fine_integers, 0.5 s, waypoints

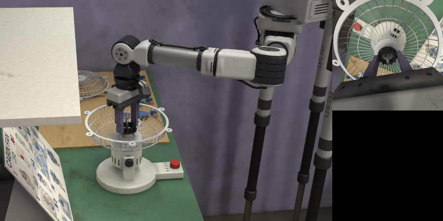R 751 -2 176, -1 0 -100, 94 35 -1, 48. Base. Camera 1358 1205 930, -46 -76 -46, -87 50 4
75076,-208,17590,-17868,-25688,47,4831,0,0,0

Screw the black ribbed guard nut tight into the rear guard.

75194,-269,15909,-19406,-24547,34,3605,6,0,1
